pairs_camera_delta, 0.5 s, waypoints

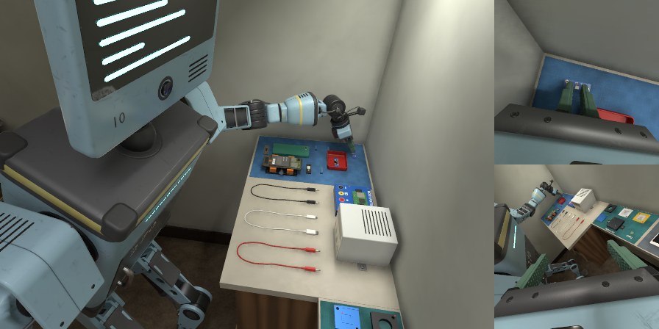R -75 261 363, 43 -5 90, 71 63 -31, 110. L 425 -69 1284, 50 72 49, -14 62 -77, 15. Base. Camera 1567, 0 -79 -61

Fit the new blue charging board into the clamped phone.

R: position x=+0 y=-1 z=+0 rotation rx=+0.0 ry=+0.0 rz=+0.1 | L: position x=+8 y=+14 z=+8 rotation rx=+0.0 ry=+0.3 rz=+0.1 | base forward=+0 left=+0 turn_left=+0.0
